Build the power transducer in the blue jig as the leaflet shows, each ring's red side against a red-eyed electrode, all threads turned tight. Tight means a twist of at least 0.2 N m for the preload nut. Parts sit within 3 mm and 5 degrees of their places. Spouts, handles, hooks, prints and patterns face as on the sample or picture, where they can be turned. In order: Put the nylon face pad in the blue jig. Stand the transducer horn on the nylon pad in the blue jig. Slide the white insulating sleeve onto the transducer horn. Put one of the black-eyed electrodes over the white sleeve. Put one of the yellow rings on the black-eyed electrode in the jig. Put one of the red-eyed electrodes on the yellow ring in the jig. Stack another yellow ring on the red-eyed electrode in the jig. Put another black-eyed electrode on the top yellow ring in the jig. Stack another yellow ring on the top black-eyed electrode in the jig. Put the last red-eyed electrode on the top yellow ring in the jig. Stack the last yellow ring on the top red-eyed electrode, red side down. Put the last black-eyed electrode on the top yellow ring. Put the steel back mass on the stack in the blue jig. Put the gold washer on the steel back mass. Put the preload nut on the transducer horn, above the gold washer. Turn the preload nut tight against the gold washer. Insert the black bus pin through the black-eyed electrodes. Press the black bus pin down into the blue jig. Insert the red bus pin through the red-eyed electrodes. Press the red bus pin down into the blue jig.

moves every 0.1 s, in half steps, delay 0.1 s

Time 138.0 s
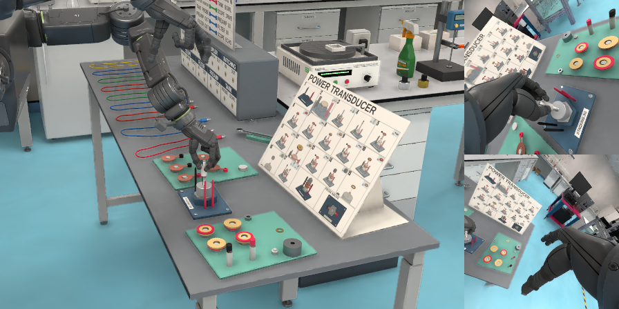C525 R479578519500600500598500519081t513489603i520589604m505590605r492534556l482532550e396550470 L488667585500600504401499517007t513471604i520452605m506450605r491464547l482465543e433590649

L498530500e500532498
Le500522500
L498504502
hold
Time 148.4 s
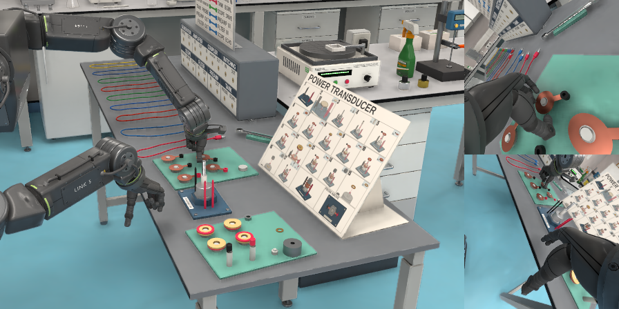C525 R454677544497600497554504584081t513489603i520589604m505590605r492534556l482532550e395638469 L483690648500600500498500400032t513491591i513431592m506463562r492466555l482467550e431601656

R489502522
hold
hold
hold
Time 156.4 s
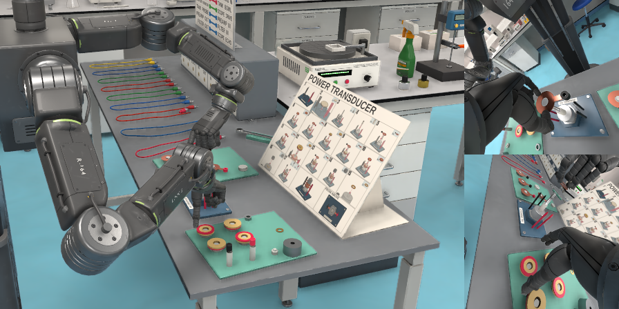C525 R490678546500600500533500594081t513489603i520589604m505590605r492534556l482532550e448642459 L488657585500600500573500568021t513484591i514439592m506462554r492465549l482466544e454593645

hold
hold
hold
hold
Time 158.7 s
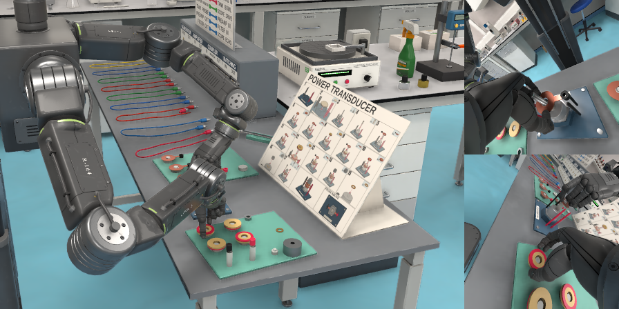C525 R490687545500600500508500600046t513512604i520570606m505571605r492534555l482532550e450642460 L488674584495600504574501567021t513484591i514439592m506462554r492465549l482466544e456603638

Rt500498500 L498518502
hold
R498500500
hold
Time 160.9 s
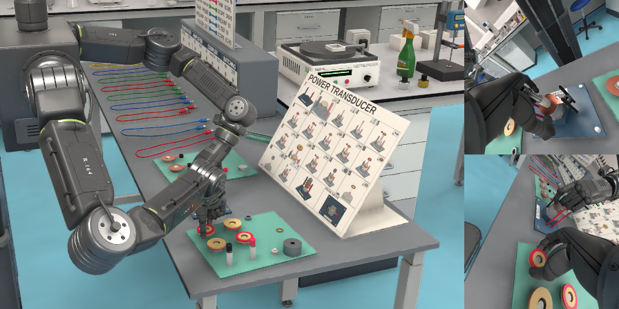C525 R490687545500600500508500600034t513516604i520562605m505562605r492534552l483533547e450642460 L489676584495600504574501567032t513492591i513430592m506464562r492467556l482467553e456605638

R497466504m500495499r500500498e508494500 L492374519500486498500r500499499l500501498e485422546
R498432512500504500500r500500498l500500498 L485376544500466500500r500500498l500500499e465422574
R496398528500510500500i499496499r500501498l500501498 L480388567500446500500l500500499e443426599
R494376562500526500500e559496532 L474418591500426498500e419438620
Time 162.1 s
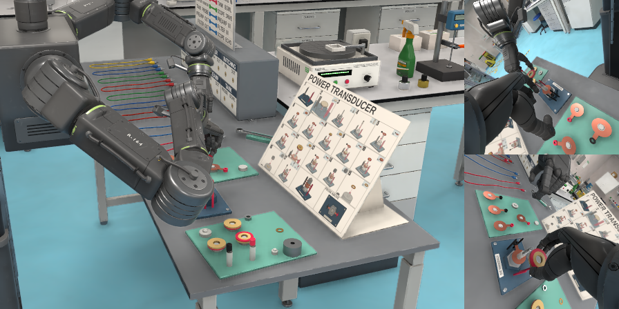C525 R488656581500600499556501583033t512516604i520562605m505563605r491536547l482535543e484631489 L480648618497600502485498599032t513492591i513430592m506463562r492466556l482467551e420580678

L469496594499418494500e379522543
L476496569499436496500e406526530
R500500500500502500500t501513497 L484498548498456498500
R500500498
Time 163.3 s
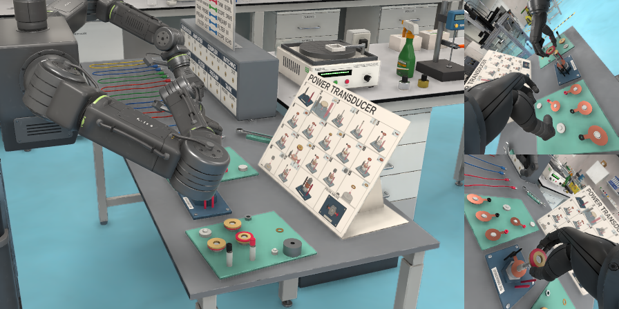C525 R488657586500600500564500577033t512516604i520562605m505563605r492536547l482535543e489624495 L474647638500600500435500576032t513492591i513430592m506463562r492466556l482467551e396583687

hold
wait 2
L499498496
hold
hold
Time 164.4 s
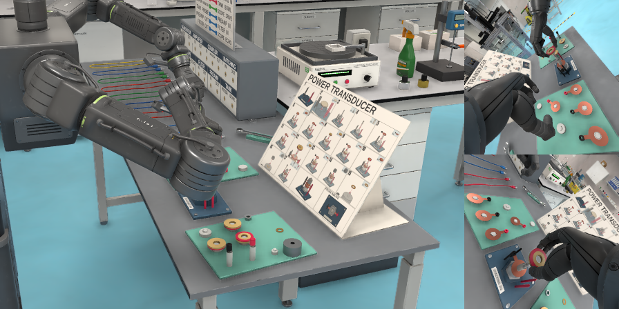C525 R488657586501600499564500576033t514516604i520562605m505563605r492536547l482535543e489624495 L474647637500600500435500576032t513492591i513430592m506463562r492466556l482467551e396583687

R498564498e506486499
R498574498e502496498
R498578498
R498574498
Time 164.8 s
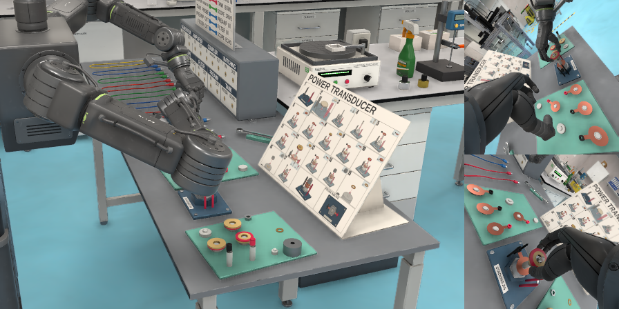C525 R487666586502600498564500577033t514516604i520562605m505563605r492536547l482535543e490622495 L474647637500600500435500576032t513492591i513430592m506463562r492466556l482467551e397583687

R496558497
R498538498t499512498
R498522498
hold
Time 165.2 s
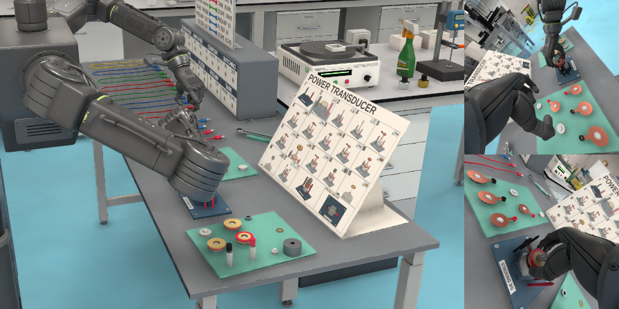C525 R487676586502600498564500577033t513516604i520562605m505563605r492536547l482535543e489625495 L474647637500600500435500576032t513492591i513430592m506463562r492466556l482467551e396583687

hold
hold
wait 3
R498498498t502512498
hold
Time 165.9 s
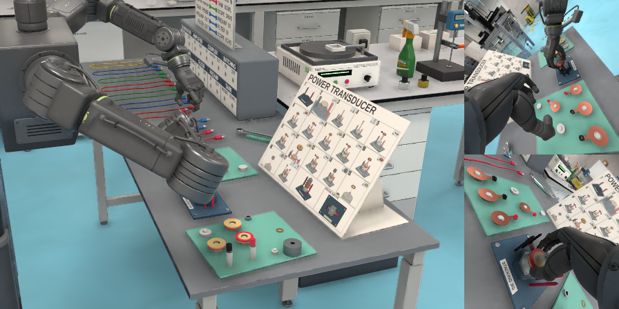C525 R487677586502600498564500577033t512516604i520562605m505563605r492536547l482535543e489626495 L474647637500600500435500576032t513492591i513430592m506463562r492466556l482467551e396583687

R499498496
hold
hold
hold
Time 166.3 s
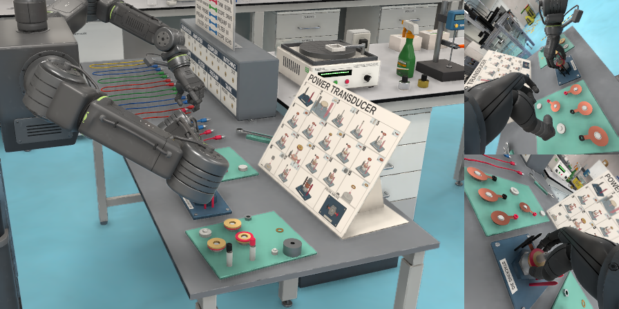C525 R487677586502600498564500577033t513516604i520562605m505563605r492536547l482535543e489626494 L474647637500600500435500576032t513492591i513430592m506463562r492466556l482467551e396583687

R498498498t500509499i499497500m500495499 L499498496500496500500
R498496500t500503500i500499500m500498500 L503498496500488500500
Rt500499500i500501500m500501500 L509498494500470500500e502500500
R498494500t500499500i500501500m500501500 L516500493500448500500e506504499
R498488498t500498500i500502500m500502500 L525502489500428500500e515504499
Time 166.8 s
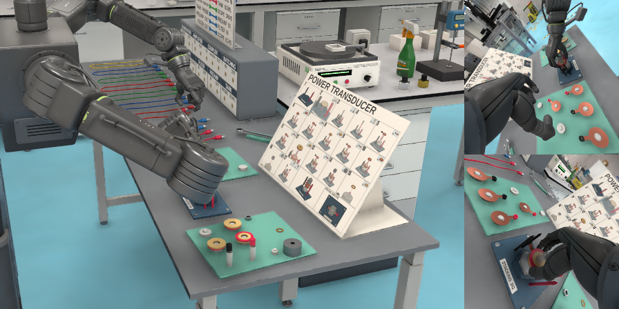C525 R487677586502600498564500577035t513515605i520563605m505563606r492536547l482535543e489626494 L475647637500600500431500572032t513492591i513430592m506463562r492466556l482467551e397583687

R498476498t500498500i500503500m500503500 L531504488500412500500
R501448496t500494500i500506500m500505500r500499501l500500501 L536520485500402500500
R504416493t500492500i500508500m500507500r500499504l501498502e523442498 L538542485500396498500
R517390477500500502500r500499503l500499504e524414480 L540570486501394496500
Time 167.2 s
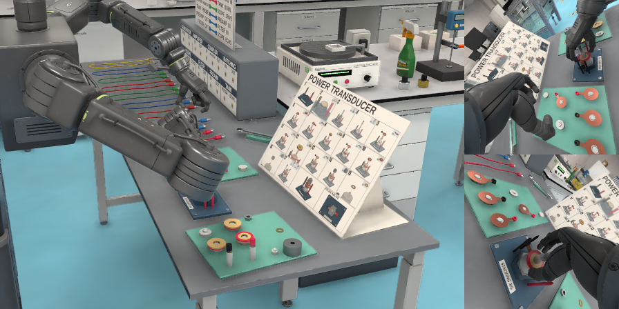C525 R487673586502600499564500577041t513512605i520566605m505567606r492536547l482535543e489624494 L479649636498600501407498538032t513492591i513430592m506463562r492466556l482467551e400584687

R531376459502500502500r500499506l500499503e515404456 L542594486501394494500
R547382440r500499504e500406429 L540610484501394494500
R555398427504500503500r500499504l500500501 L538618483501396496500e626574440
R548428434r500500502l500500501 L534614484501404496500e615578433
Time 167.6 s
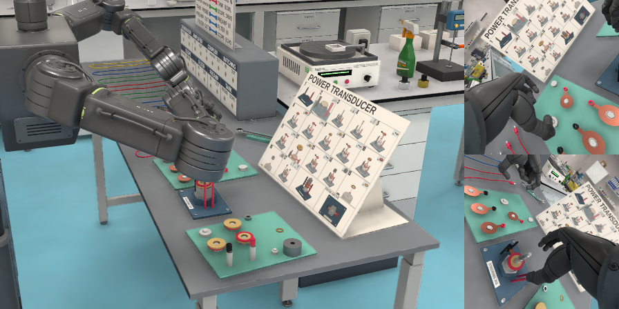C525 R491656581502600499564500576054t513506605i520572605m505572606r492534553l482533547e492611489 L485661634498600500401498483032t513492591i513430592m506463562r492466556l482467551e415590683

R535458450502500502500l500500501 L529602486501414496500e604564429
R518480471l500500501 L520578490503436496500e577542444
Rl500500501 L511552494502458498500e553522458
Rl500500501 L504528499e529510475
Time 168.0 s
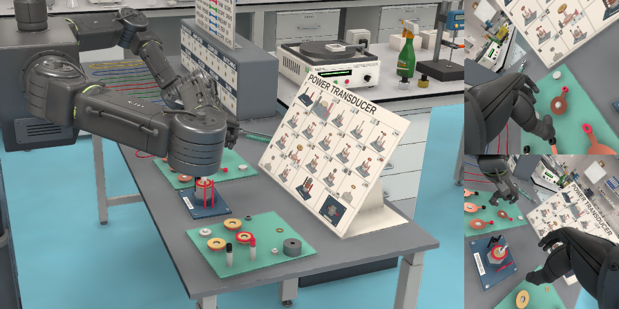C525 R498648572500600500564500577054t513506605i520572605m505572606r492534555l482533548e489604479 L491678632500600499420499440032t513492591i513430592m506463562r492466556l482467551e431600673

Rl501500502 Le515504487
L498502500500496500500
hold
R498500500
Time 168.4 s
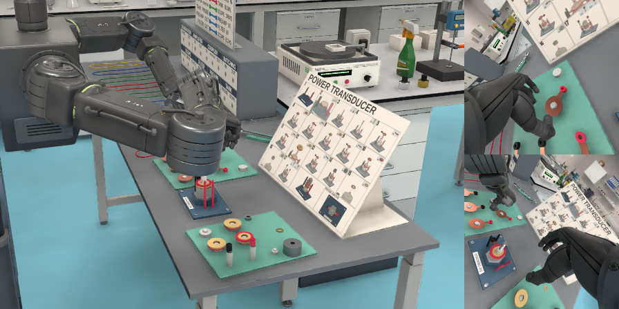C525 R498647572500600500564500577054t513506605i520572605m505572606r492534555l482533550e488604478 L491681632500600500426500433032t513492591i513430592m506463562r492466556l482467551e434601670

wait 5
L498500502
R498500502
L497500504
hold
hold
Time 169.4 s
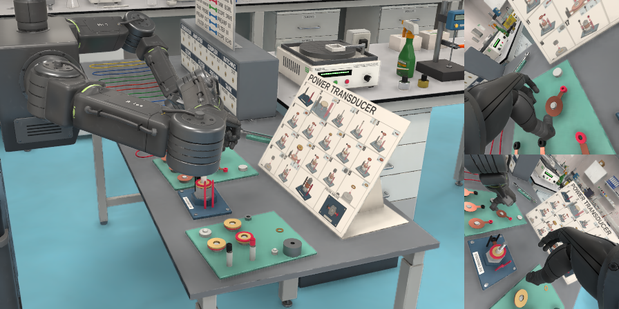C525 R498647572500600500564500577054t513506605i520572605m505572606r492534555l482533550e489604478 L491681632500600500426500433032t513492591i513430592m506463562r492466556l482467551e434601670

L498498500
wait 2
L500502498
L500506498
L500518498
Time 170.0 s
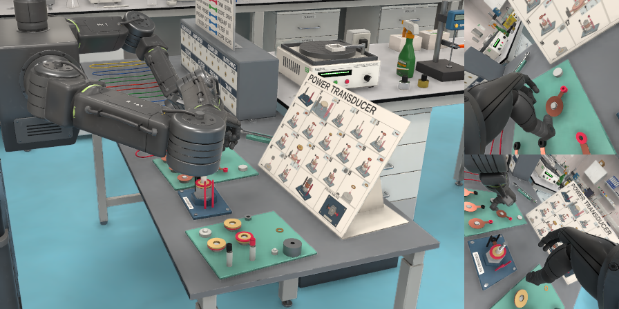C525 R498647572500600500564500577054t513506605i520572605m505572606r492534555l482533550e489604478 L492681632500600500426500433032t513492591i513430592m506463562r492466556l482467551e434601670

L498530500
L498538500
L498540500
L498532500
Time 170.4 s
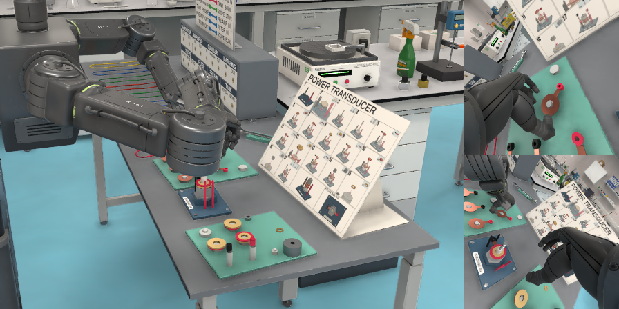C525 R498647572500600500564500577054t513506605i520572605m505572606r492534555l482533550e489604478 L492686632500600500426500433032t513492591i513430592m506463562r492466556l482467551e435604670

L496524499
hold
hold
hold
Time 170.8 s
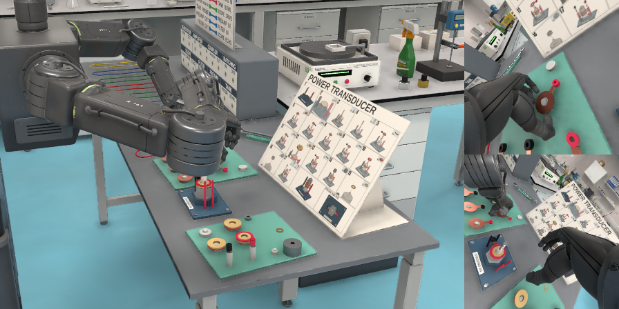C525 R498647572500600500564500577054t513506605i520572605m505572606r492534555l482533550e489604478 L492690632500600500426500433032t513492591i513430592m506463562r492466556l482467551e435607669

hold
Rt500502500i500499500 Lt500497500i500503500
Rt500504500i499497500m500498499 Lt500494500i500505500
Rt500501500i500499500m500499500
Lt501497500i501505500
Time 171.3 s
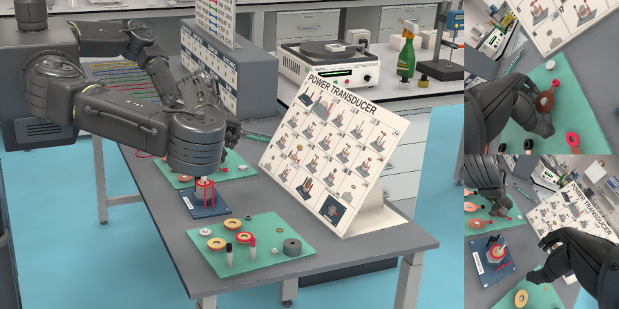C525 R498647572500600500564500577050t513508605i520570605m505571605r492534555l482533550e489604478 L492690632500600500426500433026t513487591i513434592m506463562r492466556l482467551e435607669

Ri500501500m500501500 Lt501496500i501505500
Li501505500
Lt500498500i500501500
Lt499500499i500502499r500500499l501500499
L498498500t499498499i500504498m500500497r500500497l501500498
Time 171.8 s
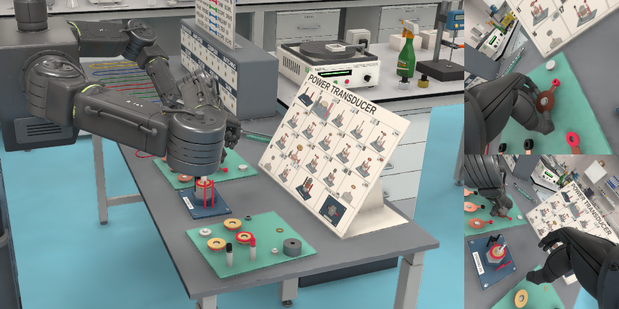C525 R498647572500600500564500577052t513507605i520571605m505572605r492534555l482533550e489604478 L492690632500600500426500433022t514485591i514438592m506463562r492466556l482467551e435607669

R499502496 L498492500t500498499e504488499
R503508486500498500500 L498478500t501496499i501505499l500500498
R511524464500494500500 L499448496500502500500t501496499m500500497r500500498l500500498
R521544437500490500500 L498416487500506500500t501496499r500500498e496446511
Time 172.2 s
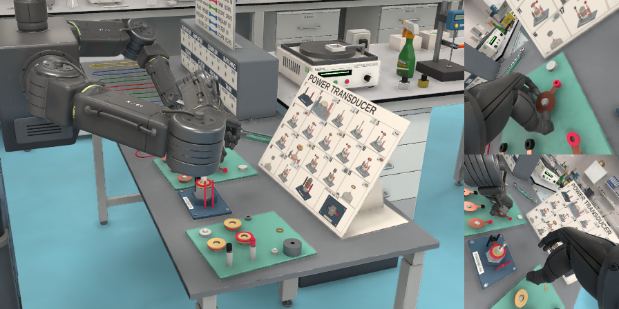C525 R499648572500600500564500577052t513507605i520571605m505572605r492534555l482533550e488604478 L492689632500600500426500433020t513485590i514439591m506463560r492466553l482467548e435606669

R530570414500488500500 L496390460500520500500i500505499m500500497r500500498l501500498
R534590403500486500500 L494376429500534500500t500496499m500500497r500500498e515406489
R530604414 L491380392500552500500r500500498l500500498e523408478
R523608435500492500500 L488392365500566500500e535414460
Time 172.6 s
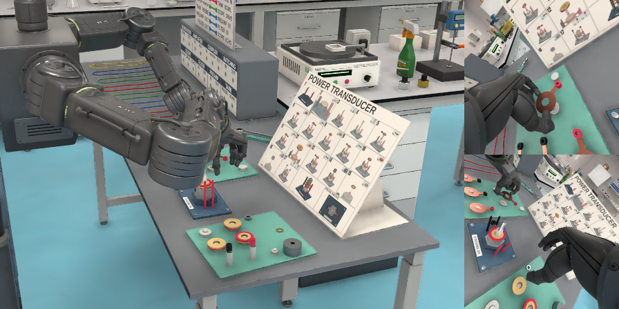C525 R503657561500600500560500580052t513507605i520571605m505572605r492534555l482533550e481606467 L491675627500600500421500439020t514484591i514439592m506463556r492466551l483467546e435597670

R512602462 L486422346500576500500e540442453
R506588481 L483452342500580500500e549464440
R499562494 L483478350500576500500m500499499r500499499l500499499
R498538500 L486490369500568500500
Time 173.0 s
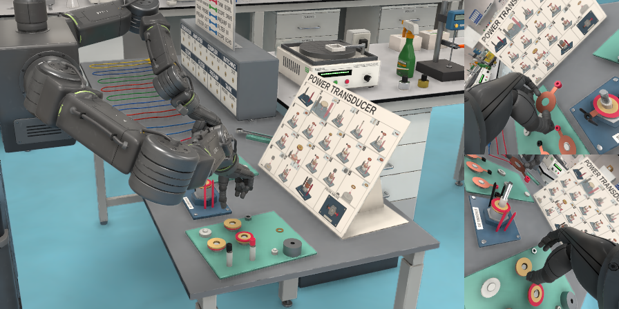C525 R506674553499600500557500582052t513507605i520571605m505572605r492534555l482533550e477611463 L490660603500600501403500476020t514484591i514439592m506463555r492466550l482467545e443585661

R496520499 L489496404498550500500
L490498437498532500500
Lr500499499
L495500485498508500500
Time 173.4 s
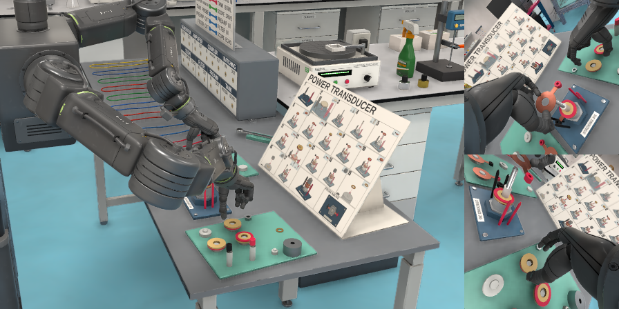C525 R506678552500600500557500582052t513507605i520571605m505572605r492534555l482533550e477611463 L489660589500600501400500501020t514484591i514439592m506462554r492466549l482466544e447585656

hold
hold
L498498500
hold
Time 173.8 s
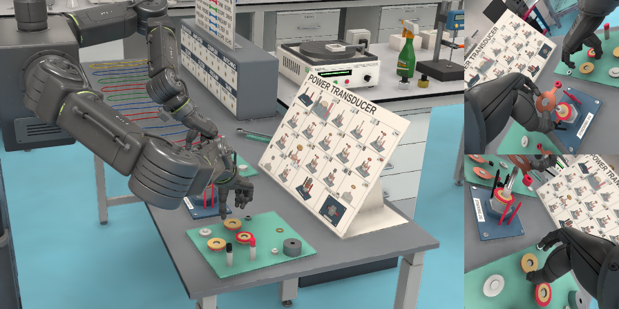C525 R506678552500600500557500582052t513507605i520571605m505572605r492534555l482533550e477612463 L488660587500600500400500504020t514484591i514439592m506462554r492465548l482466544e447585655

R498498502 L498498502
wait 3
R500502502 L498500502496500501500
R500506502 L498498502492500500500
R500518502 L497498504484500501500
R498530502 L497500505477500502500
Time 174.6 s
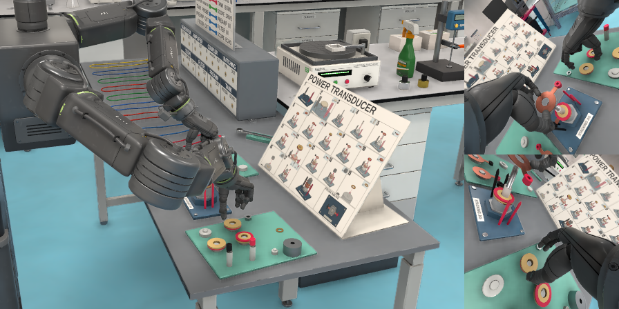C525 R506678553500600500557500582052t513507605i520571605m505572605r492534555l482533550e477612464 L488660587500600498400500504020t514484591i514439592m506462554r492465548l482466544e447586656

R498538502 L497504505475502501500e478514530
R496540501 L497512504481500502500
R498534502 L498528502487500502500
R496524499 L498544500
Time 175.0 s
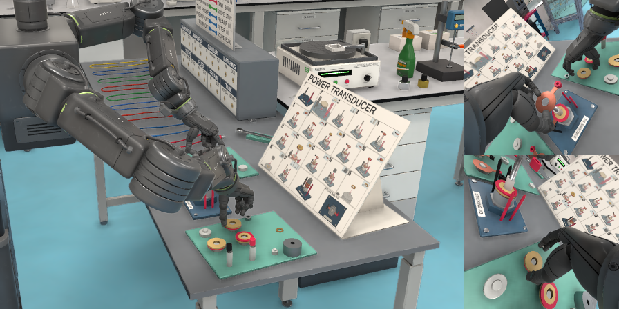C525 R506684553500600500557500582052t513507605i520571605m505572605r492534555l482533550e477614465 L488660587499599487400500504020t514484591i514439592m506462554r492465548l482466544e444588661

L498560502
L498568502
R498500502 L496568501
L496562501
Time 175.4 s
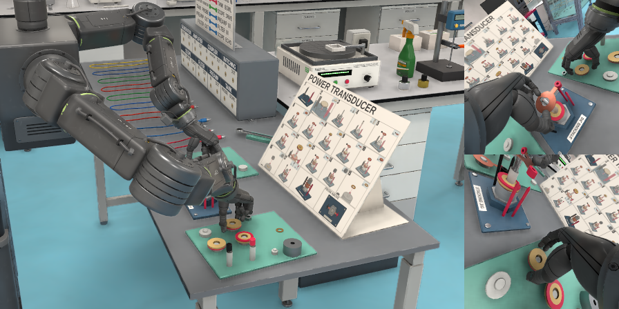C525 R506687553500600500557500582052t513507605i520571605m505572605r492534555l482533550e477615465 L488670587498599484400499504020t514484591i514439592m506462554r492465548l482466544e444596661

L498546502500500498500
L498530502
L498516502
hold
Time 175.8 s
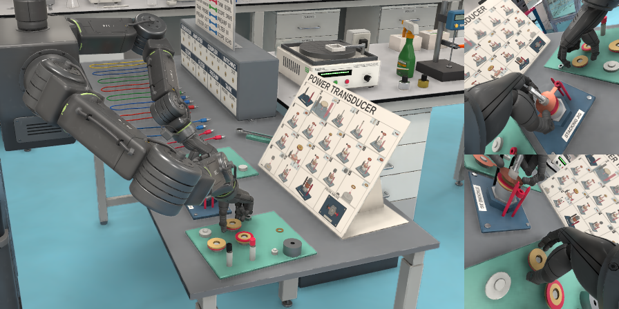C525 R506687553500600500557500582052t513507605i520571605m505572605r492534555l482533550e477615465 L488677587499599485400499504020t514484591i514439592m506462554r492465548l482466544e444601660

hold
hold
hold
Rt500505500i500494500m500494500 Lt500498499i501503499
Rt500510500i500490500m500489500 Lt500501500i500501500
